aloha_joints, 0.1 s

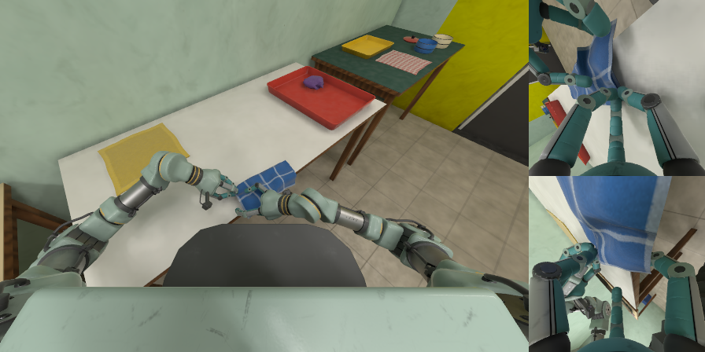R joints 30 32 -66 124 -159 55 52, 376 61 23, 28 78 -56, -91 3 -42, 72, tips 0 -46 147, 37 22 147, -37 22 147. L joints 28 42 -39 115 -132 86 152, 428 113 24, 11 -63 -77, -61 57 -55, 0, tips 0 8 148, 4 -2 147, -7 -6 147. Torso joints 333. Base. Head 0 54. Camera 97 1 588, 58 0 -82, 0 -100 0
[0.496, 0.729, -0.680, 2.006, -2.304, 1.495, 2.659, 0.00, 0.000, 0.008, 0.148, 0.004, -0.002, 0.147, -0.007, -0.006, 0.147, 0.528, 0.552, -1.155, 2.159, -2.774, 0.966, 0.901, 0.51, 0.000, -0.046, 0.147, 0.037, 0.022, 0.147, -0.037, 0.022, 0.147, 0.333, 0.000, 0.000, 0.000, 0.001, 0.950]

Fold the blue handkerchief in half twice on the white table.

[0.496, 0.729, -0.680, 2.006, -2.304, 1.495, 2.659, 0.00, 0.000, -0.005, 0.141, -0.008, 0.004, 0.139, 0.005, 0.003, 0.139, 0.564, 0.553, -1.156, 2.204, -2.791, 1.052, 0.916, 0.47, 0.000, -0.043, 0.147, 0.035, 0.021, 0.147, -0.036, 0.021, 0.147, 0.333, 0.000, 0.000, 0.000, 0.001, 0.949]
